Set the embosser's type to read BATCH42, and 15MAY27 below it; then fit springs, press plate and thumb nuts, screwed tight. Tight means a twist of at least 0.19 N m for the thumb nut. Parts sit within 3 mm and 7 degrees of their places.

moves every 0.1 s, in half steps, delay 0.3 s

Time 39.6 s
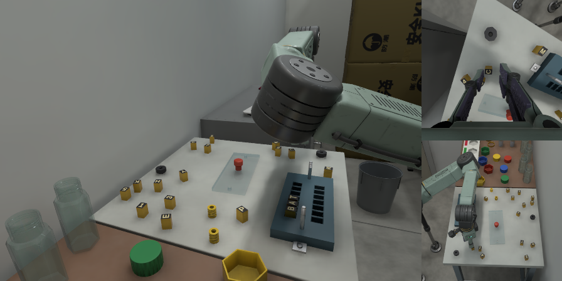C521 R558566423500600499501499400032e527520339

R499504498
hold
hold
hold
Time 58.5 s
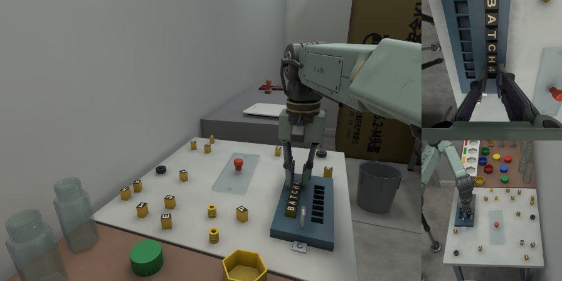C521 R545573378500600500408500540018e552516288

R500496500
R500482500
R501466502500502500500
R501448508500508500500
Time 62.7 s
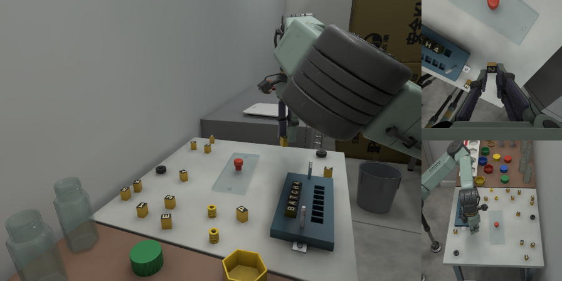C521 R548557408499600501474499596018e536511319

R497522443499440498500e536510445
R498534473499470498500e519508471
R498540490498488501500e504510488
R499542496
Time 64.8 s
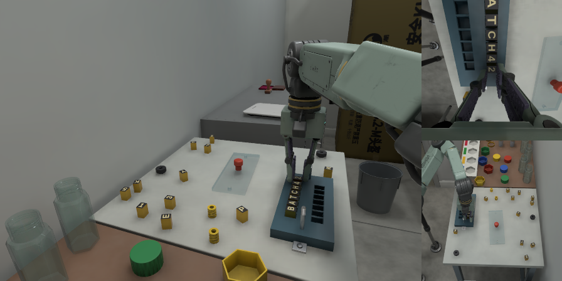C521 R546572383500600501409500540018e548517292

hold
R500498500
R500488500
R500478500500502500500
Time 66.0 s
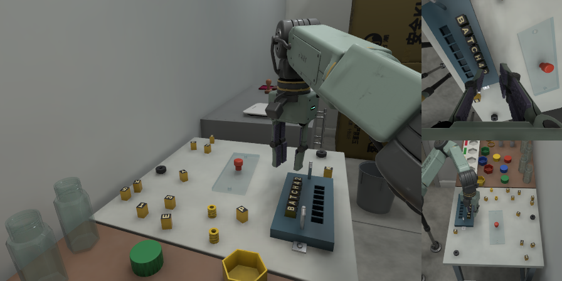C521 R538563381500600501435499576032e546522293

R433502483499608503500e490526506
R438502484499604503500e500500500
R438500484499602503500e504488499
R438500484501602502500e506476500
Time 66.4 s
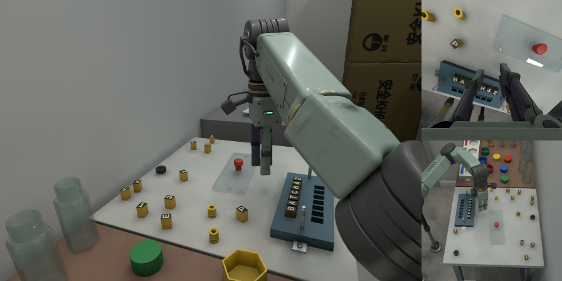C521 R524562377501600501512499599032e540535295

R436500484501602502500e501488502
R438500484501602502500e500486504
R438502486501602502500e497492508
R435500483501604502500e497484510
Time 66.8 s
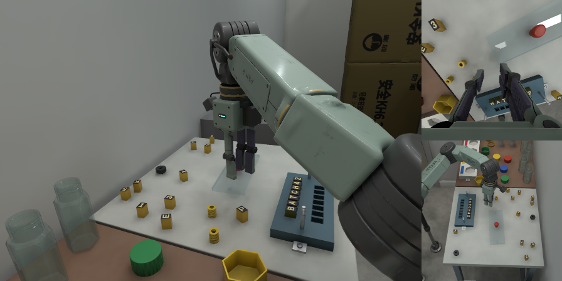C521 R510562374501600500578499563032e541534295

R435500483501606502500e494486513
R438500484499606503500e488500518
R436500484499610503500e490490519
R431500484500612500500e489488521
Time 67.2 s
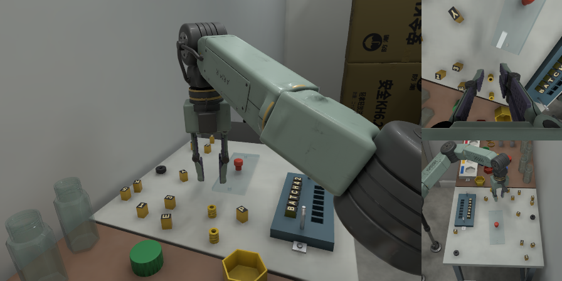C521 R496563370501600501600499490032e540531297

R431500482501610502500
R433508483501610502500
R433514483501610502500e483504528
R441518487501600502500e492476524
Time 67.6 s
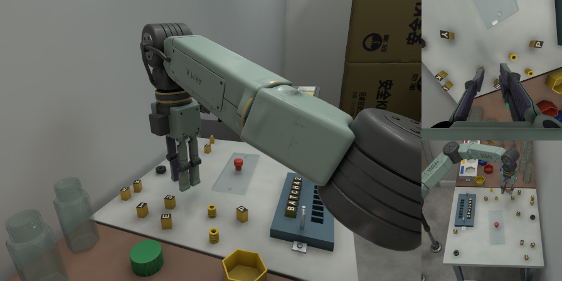C521 R481562367501600500561500421032e537529301

R451520489499584503500e497472520
R468520491499552503500
R483522496501528502500
R494518500
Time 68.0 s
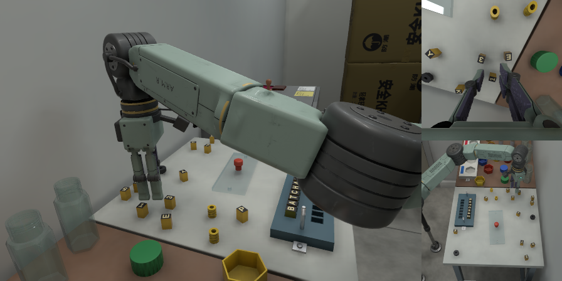C521 R467566363501600500487501401032e534529307

R500512500
hold
hold
hold
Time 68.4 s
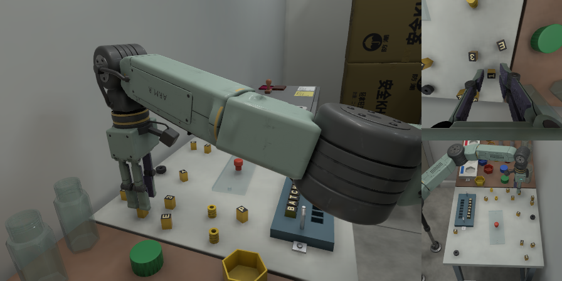C521 R464570363500600501469501405032e533529309

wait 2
R501510502498502501500
R499522503
R498524501
R500518500500500500482
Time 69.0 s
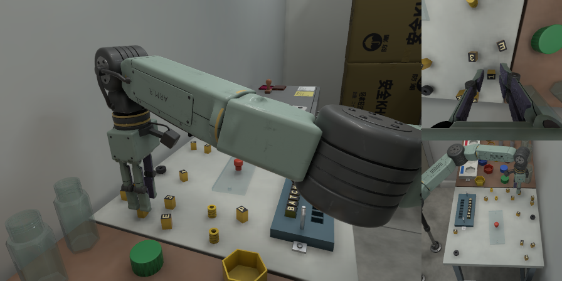C521 R464570363500600500469500405032e534529308

hold
hold
R500500500
hold
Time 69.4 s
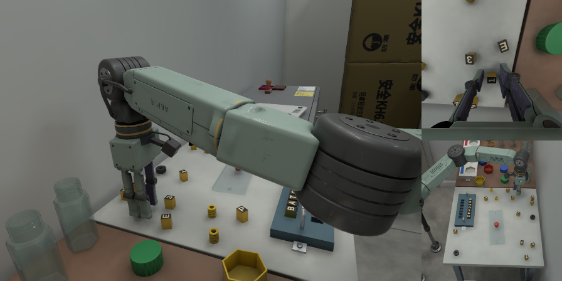C521 R464575363500600500468500405030e533531308

hold
R500498500
R500488500
R506472500500496500500
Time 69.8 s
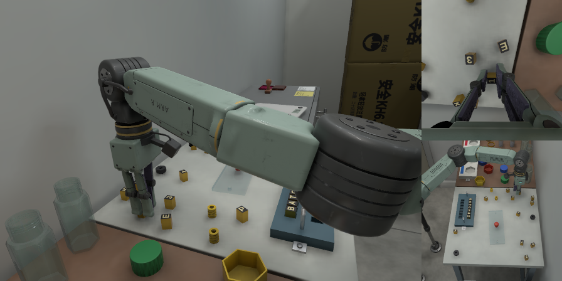C521 R464575363500600500468500405018e533531308

R529454497500484500500
R557442492500470500500
R594436487500452500500
R621440485501438497500
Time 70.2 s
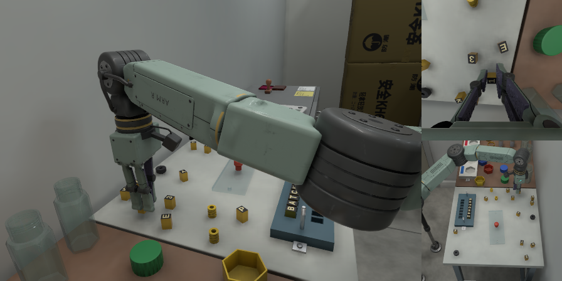C521 R465571363500600500471500404018e534530308

R633460482501432497500
R636478481501428497500
R639490482501428497500e584464435
R642498483500426496500e591462441
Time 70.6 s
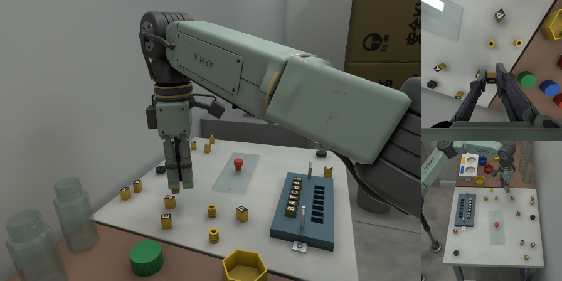C521 R487558360499600500509500400018e543522296

R639506482500426496500e586478447
R639514482501426497500e579504445
R625522483501434497500
R610528485501442497500e566512461
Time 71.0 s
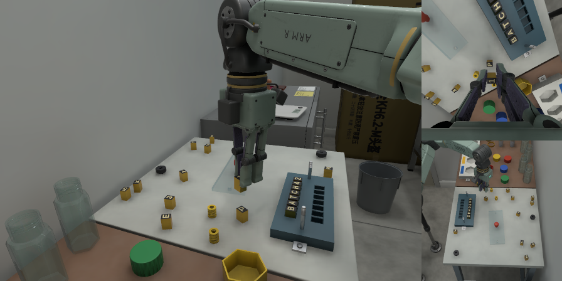C521 R517556355499600499560500420018e561514282

R575530490501460497500e534530472
R537530496501480497500e510530483
R514526499
R504516500
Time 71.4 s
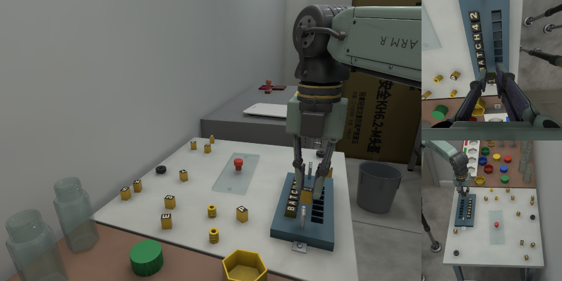C521 R543561352498600499589501455018e578515271

R500506500
hold
hold
hold
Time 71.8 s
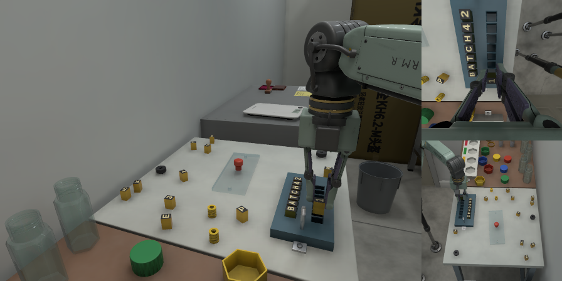C521 R546566351500600500592500460018e579519269

hold
R500510500500498500500
R500520500
R500522500
R500520500
R500518500
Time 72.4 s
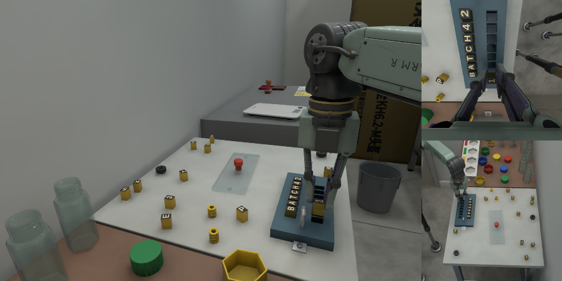C521 R545567351500600500592500460018e579520269

R500516500
R500510500
R500506500502500499510
R500502500502500499508
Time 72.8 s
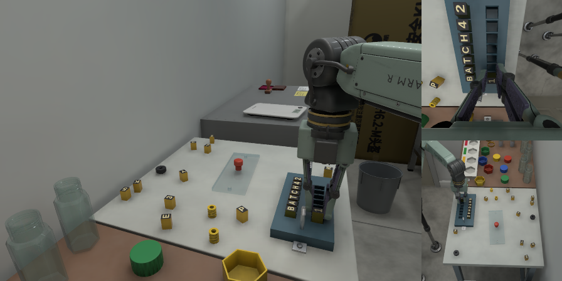C521 R545571351500600500592500461018e579522268

R500500500500500500500
hold
R500498500
R500488500
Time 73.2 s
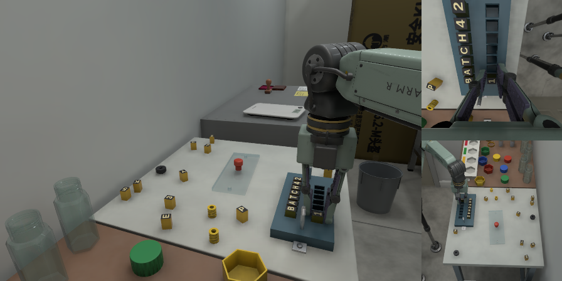C521 R545573351500600501592500461025e579523268

R498474501
R491456504500504500500
R477442507498510501506
R444440516496524501500
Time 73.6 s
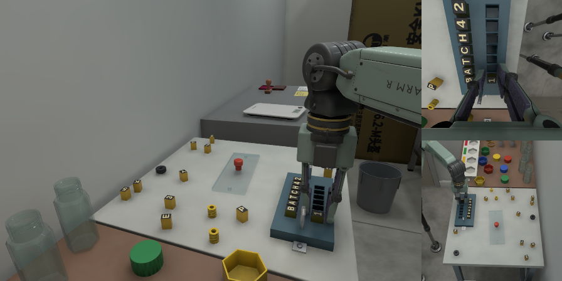C521 R545572351500600500592500461026e579522268

R409444525494536502500e428474548
R384462533495546504500e415486557
R369480534495552504500e408502562
R364494536494556507500e412512565
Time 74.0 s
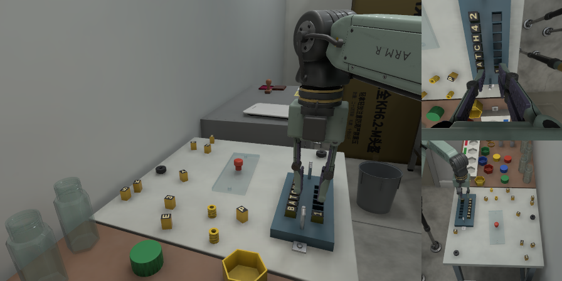C521 R539560353499600499588500452030e573518272

R366500538495554509500e422514565
R363500539495556510500
R366504538497554510500
R366508538497554510500
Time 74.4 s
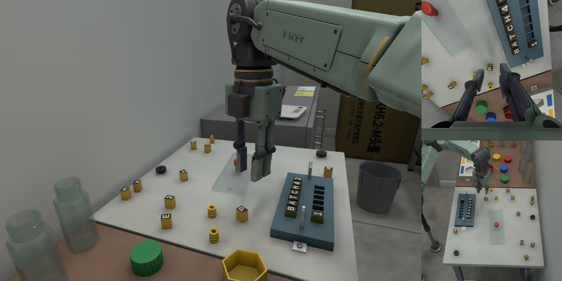C521 R512555361497600496564500424032e555517285

R364512536497556510500
R366522536498556512500
R368532537500554511500
R375540537500550511500
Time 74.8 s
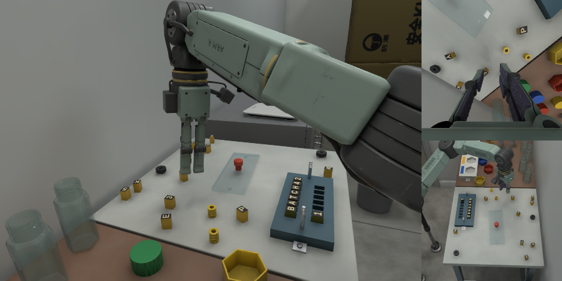C521 R483555370490599497528500404032e540521302

R393544529502544510500
R429542517501528508500
R461536509500514506500
R484528504500506504500
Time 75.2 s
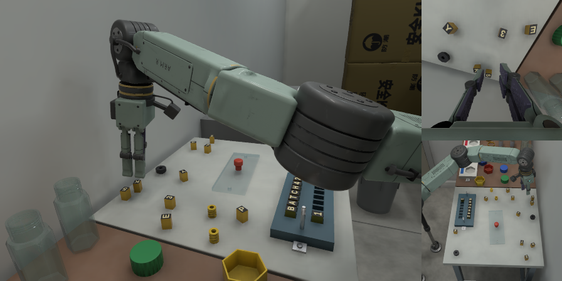C521 R455561378485599502488500401032e530526320

R496520501
hold
hold
hold
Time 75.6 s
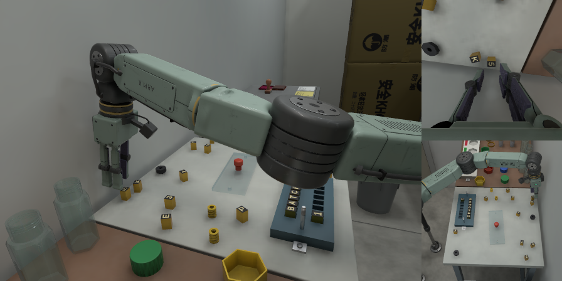C521 R445568381483598505474500404032e527530327

hold
hold
R500512500500502500500
R498522501
R498524501
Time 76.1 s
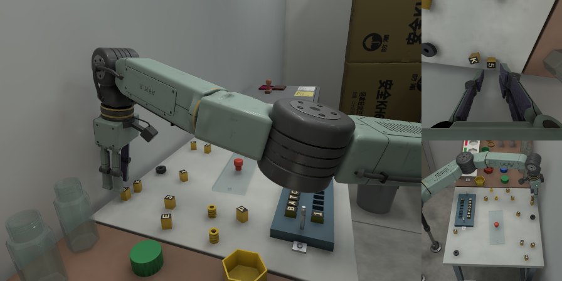C521 R445570381482598505474500403032e527531326

R500518500500500500482
R500510500
hold
hold
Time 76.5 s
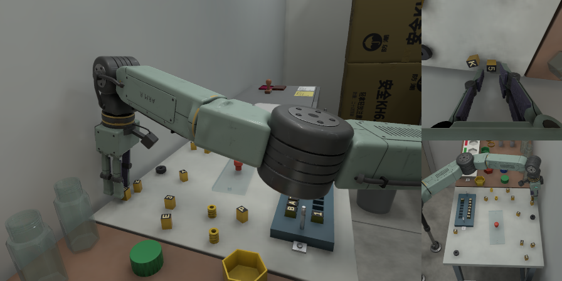C521 R445574381482598505473500404032e526533325

hold
hold
R500498500
R500488500
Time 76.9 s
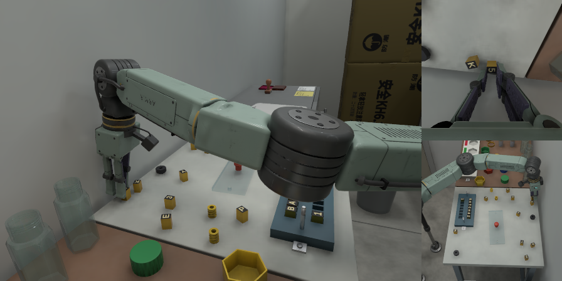C521 R445574381482598505473500404018e526533325

R502474499
R506458498501492502500
R516448496500480500500
R537450490500454500500
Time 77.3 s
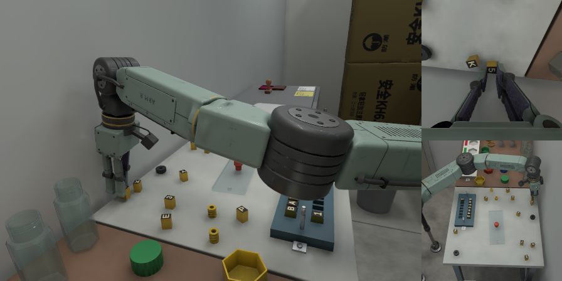C521 R445573381482598505473500404018e526533325

R559458485500426500500
R574476480499404498500
R582492478499394498500
R586500477499390498500
